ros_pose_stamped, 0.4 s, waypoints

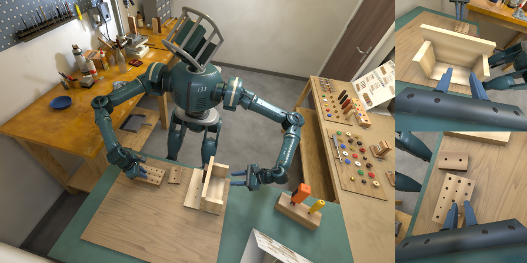R 485 -122 97, -22 36 -91, 86 51 -1, 16. L 415 310 159, 3 -82 -57, -100 -3 0, 40. Base. Camera 905 227 978, -66 -14 -74, -27 96 5
right_pose: {position: {x: 0.4851, y: -0.1221, z: 0.0973}, orientation: {x: -0.486, y: -0.847, z: -0.103, w: 0.190}}
right_gripper: {position: 0.0160}
left_pose: {position: {x: 0.4148, y: 0.3098, z: 0.1593}, orientation: {x: 0.636, y: -0.615, z: 0.334, w: 0.324}}
left_gripper: {position: 0.0401}
base: {forward: 0.0000, left: 0.0000, turn_left: 0.000}

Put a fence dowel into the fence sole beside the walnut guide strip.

right_pose: {position: {x: 0.4849, y: -0.1219, z: 0.0953}, orientation: {x: -0.483, y: -0.848, z: -0.105, w: 0.189}}
left_pose: {position: {x: 0.4147, y: 0.3099, z: 0.1594}, orientation: {x: 0.636, y: -0.615, z: 0.334, w: 0.324}}
